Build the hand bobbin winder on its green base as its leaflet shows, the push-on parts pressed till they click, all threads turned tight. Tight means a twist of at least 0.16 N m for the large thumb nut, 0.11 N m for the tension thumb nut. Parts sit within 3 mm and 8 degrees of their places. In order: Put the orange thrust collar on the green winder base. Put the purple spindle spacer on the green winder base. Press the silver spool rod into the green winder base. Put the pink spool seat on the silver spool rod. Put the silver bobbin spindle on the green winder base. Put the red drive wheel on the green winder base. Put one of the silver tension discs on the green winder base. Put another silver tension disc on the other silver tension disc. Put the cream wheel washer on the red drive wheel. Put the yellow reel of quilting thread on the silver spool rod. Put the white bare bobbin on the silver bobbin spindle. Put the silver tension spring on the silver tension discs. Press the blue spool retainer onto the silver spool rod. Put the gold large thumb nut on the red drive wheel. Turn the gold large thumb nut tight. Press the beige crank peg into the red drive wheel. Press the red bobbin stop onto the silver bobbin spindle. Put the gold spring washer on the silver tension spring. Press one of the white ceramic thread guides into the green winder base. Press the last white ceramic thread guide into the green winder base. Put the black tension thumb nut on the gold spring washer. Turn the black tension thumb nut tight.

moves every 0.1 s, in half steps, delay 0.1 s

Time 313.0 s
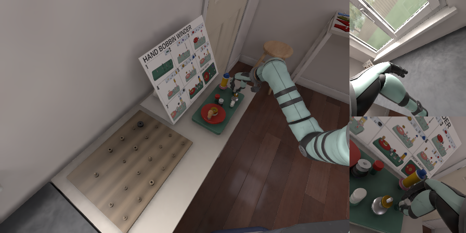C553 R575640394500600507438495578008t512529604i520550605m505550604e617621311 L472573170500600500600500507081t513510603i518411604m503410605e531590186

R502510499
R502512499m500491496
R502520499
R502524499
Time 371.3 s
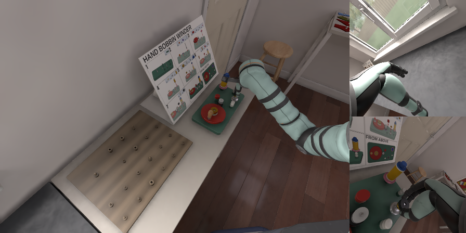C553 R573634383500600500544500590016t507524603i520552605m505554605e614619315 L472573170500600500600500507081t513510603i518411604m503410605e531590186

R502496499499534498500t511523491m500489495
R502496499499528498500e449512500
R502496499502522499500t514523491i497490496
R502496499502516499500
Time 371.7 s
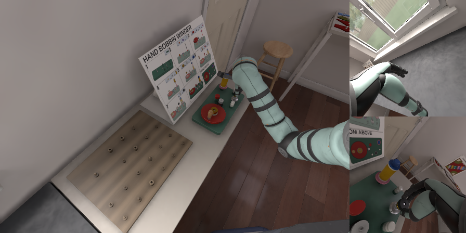C553 R573634383500600500564500577016t506525603i521553605m506554604e601624313 L472573170500600500600500507081t513510603i518411604m503410605e531590186

R499496498500510500500
Rt515523491i498489496
R500496500
Rt516523491i498488496m499490496
hold
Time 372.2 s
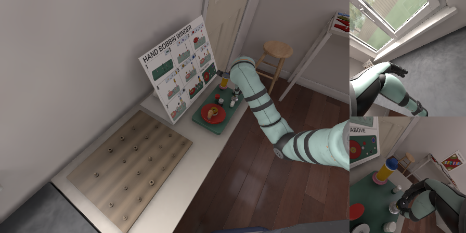C553 R573634382500600500568500573016t507525603i521554605m506553604e597625313 L472573170500600500600500507081t513510603i518411604m503410605e531590186

hold
R502496499t517523491
hold
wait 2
Rt510514496i498492498m500495498
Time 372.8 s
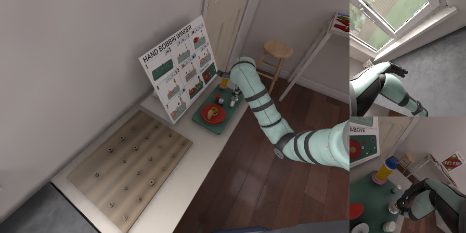C553 R573634382500600500568500573015t509525603i521554605m505552604e598625312 L472573170500600500600500507081t513510603i518411604m503410605e531590186

Rt501503500i500498500m500499500
Rt499499500i500501500m500502500
Rt500499500m500503500
Rt501498500i500502500m500503500
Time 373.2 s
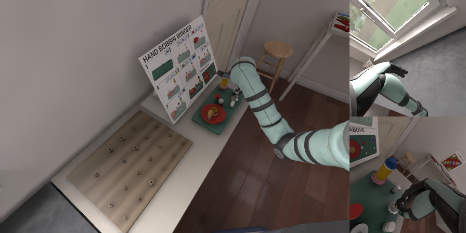C553 R574634382500600500568500573017t507524604i521555605m505552604e598625313 L472573170500600500600500507081t513510603i518411604m503410605e531590186

Rt502498500i500502500m500503500
Rt502497500i500503500m500503500
Ri500502500m500503500
Rt501498500
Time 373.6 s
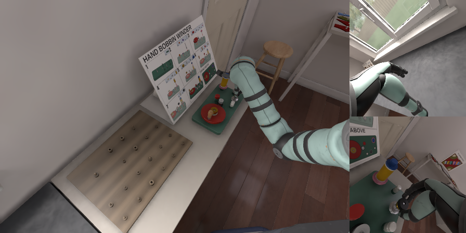C553 R573634382500600500568500573023t509521604i521558605m505556604e597625313 L472573170500600500600500507081t513510603i518411604m503410605e531590186

Rt502499501m500501501
Rt503499501i499500500m500501501
hold
Rt502500500
hold
Ri500501500
R502494499t500496500i500504500m500505500
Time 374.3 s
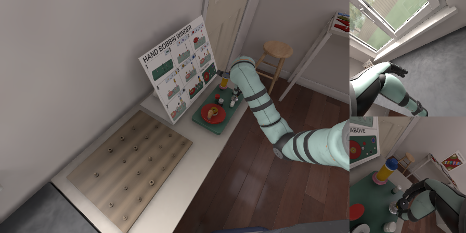C553 R573634382500600500568500573027t512519604i520559605m505559605e597625313 L472573170500600500600500507081t513510603i518411604m503410605e531590186

R500484500t500491500i500510500m500510500
R500464500500496500500t500486500i500514500m500515500
R502440499500490500500t500487500i500512500m500512500
R506434499500482500500
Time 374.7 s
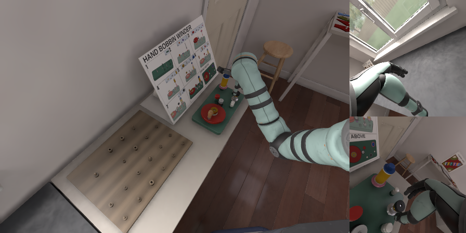C553 R573628383500600500567500575050t512509605i520571606m505571605e595625313 L472573170500600500600500507081t513510603i518411604m503410605e531590186

R508454498500472500500
R509474499500466500500
R512480500500464500500
R512480500500462500500
